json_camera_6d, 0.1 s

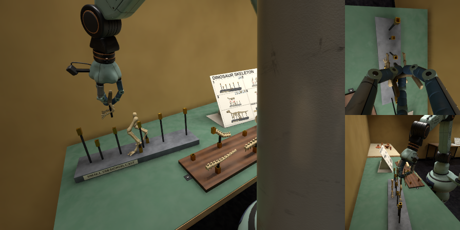R -234 -51 557, -20 77 61, 12 -60 79, 6, tips 0 -9 145, 8 5 145, -14 7 146. Base. Camera 408, -9 -92 -39
{"arm": {"position": [-0.234, -0.051, 0.557], "rotation": [-0.973, -0.230, -0.027, 0.119, -0.598, 0.792], "gripper": 0.006, "thumb": [0.000, -0.009, 0.145], "index": [0.008, 0.005, 0.145], "middle": [-0.014, 0.007, 0.146]}, "base": [0.000, 0.000, 0.000]}

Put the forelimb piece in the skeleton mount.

{"arm": {"position": [-0.279, -0.025, 0.558], "rotation": [-0.971, -0.239, -0.024, 0.127, -0.595, 0.794], "gripper": 0.000, "thumb": [-0.001, -0.005, 0.144], "index": [0.003, 0.006, 0.144], "middle": [-0.005, 0.001, 0.142]}, "base": [0.000, 0.000, 0.000]}
